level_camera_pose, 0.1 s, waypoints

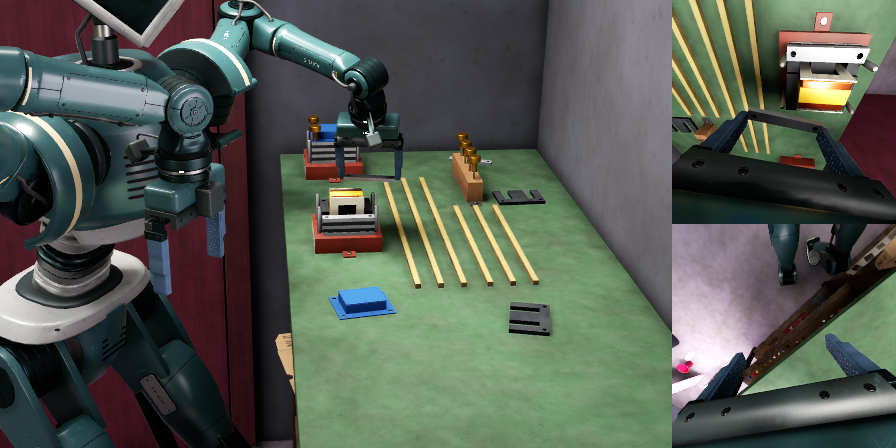R -181 572 1208, 0 100 0, 44 0 90, 110. L 66 698 1889, 5 95 31, -99 1 13, 95. Base. Camera 1623, 0 39 92, 100 0 0
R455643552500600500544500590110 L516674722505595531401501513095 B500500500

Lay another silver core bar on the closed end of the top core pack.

L508675728500595531400500499083
